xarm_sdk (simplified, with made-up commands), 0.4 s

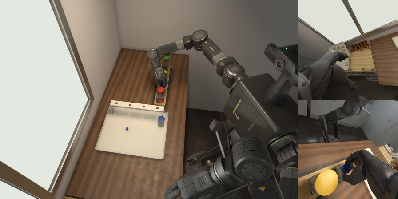R 268 -543 120, 1 0 -100, -22 97 0, 32, tips 14 22 124, 24 69 126, 7 69 126, -10 40 61, -21 39 55. L 477 234 561, 0 0 -100, -100 0 0, 96, tips 15 12 123, 21 -106 124, 4 -106 125, -13 -107 122, -28 -104 102. Base. Camera 618 339 1154, -17 -59 -79, -96 28 0
right.set_servo_cartesian([267.5, -542.5, 120.3, -179.9, 0.3, -167.1])
right.set_gripper_position(283)
right.move_thumb(13.7, 22.0, 124.2)
right.move_index(24.5, 68.8, 126.0)
right.move_middle(6.8, 69.3, 125.6)
right.move_ring(-9.7, 39.6, 61.3)
right.move_little(-21.0, 39.1, 55.2)
left.set_servo_cartesian([477.2, 233.8, 560.8, 179.9, 0.3, -90.0])
left.set_gripper_position(850)
left.move_thumb(15.0, 12.0, 123.1)
left.move_index(21.1, -105.7, 124.2)
left.move_middle(4.0, -106.2, 125.3)
left.move_ring(-12.5, -106.9, 121.5)
left.move_little(-28.1, -104.4, 102.2)
base.move(0.0, 0.0, 0.0)

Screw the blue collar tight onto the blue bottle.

right.set_servo_cartesian([269.3, -542.0, 119.8, -179.8, 0.0, -115.4])
right.set_gripper_position(254)
right.move_thumb(15.2, 26.0, 124.2)
right.move_index(24.0, 68.6, 125.4)
right.move_middle(6.2, 69.2, 125.0)
right.move_ring(-9.7, 40.5, 66.5)
right.move_little(-20.9, 39.1, 59.4)
left.set_servo_cartesian([479.7, 234.2, 559.9, 179.8, 0.3, -90.0])
base.move(-0.2, 0.0, 0.0)
